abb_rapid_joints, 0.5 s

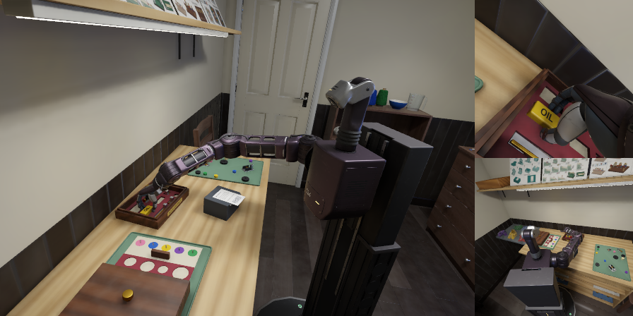R joints 82 35 -99 62 54 -59 74, 666 -264 28, 1 1 -100, 86 -52 0, 33, tips 13 16 104, 20 62 105, 6 62 105, -9 34 51, -18 34 46. Torso joints 651. Base. Camera 583 670 669, -25 -88 -41, -97 23 8
MoveAbsJ [82.5,35.0,-99.1,62.0,54.1,-58.8,73.7], vmax, fine, tool0;
g_MoveTo 33.3;
Set_thumb [12.5,16.0,104.3];
Set_index [20.3,61.8,104.9];
Set_middle [5.9,62.0,105.0];
Set_ring [-8.5,34.4,50.9];
Set_little [-18.4,33.7,45.7];
Set_torso [651.3];
Set_base [0.0,0.0,0.0];

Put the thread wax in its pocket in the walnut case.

MoveAbsJ [86.7,36.8,-97.1,65.5,56.1,-63.9,71.3], vmax, fine, tool0;
g_MoveTo 32.1;
Set_thumb [12.5,16.9,104.9];
Set_index [20.3,61.8,104.6];
Set_middle [5.9,61.6,104.9];
Set_ring [-8.4,33.4,55.6];
Set_little [-18.1,33.2,48.2];
